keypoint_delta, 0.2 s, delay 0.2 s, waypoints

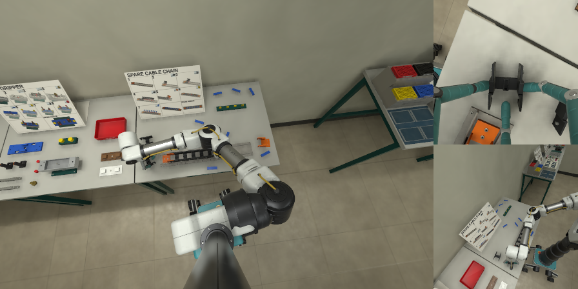R -394 1071 314, 0 100 0, -7 0 100, 43, tips 0 -35 199, 27 21 199, -14 8 196. Base. Camera 1094, 0 93 36, 100 0 0

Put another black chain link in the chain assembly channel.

R513462502504500515495501485t500512498i490483497m499500500
